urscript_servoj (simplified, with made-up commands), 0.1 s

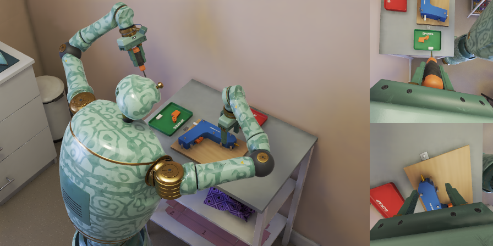R joints 109 36 -77 105 -132 129 107, 531 -154 92, -1 0 -100, -100 -9 1, 68. L joints 124 69 -65 106 -103 134 92, 447 294 256, 0 -43 -90, -100 0 0, 31. Torso joints 149. Base. Camera -536 -1035 1514, 49 52 -70, 73 -68 0
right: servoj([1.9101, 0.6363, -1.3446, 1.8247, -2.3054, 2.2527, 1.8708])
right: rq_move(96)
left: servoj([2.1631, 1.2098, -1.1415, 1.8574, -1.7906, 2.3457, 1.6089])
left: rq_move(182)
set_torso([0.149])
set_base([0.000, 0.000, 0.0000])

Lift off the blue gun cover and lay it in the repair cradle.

right: servoj([1.9089, 0.6428, -1.3447, 1.8274, -2.3046, 2.2516, 1.8677])
left: servoj([2.1632, 1.2036, -1.1381, 1.8595, -1.7885, 2.3434, 1.6193])
left: rq_move(255)
set_base([-0.005, 0.029, 0.0705])
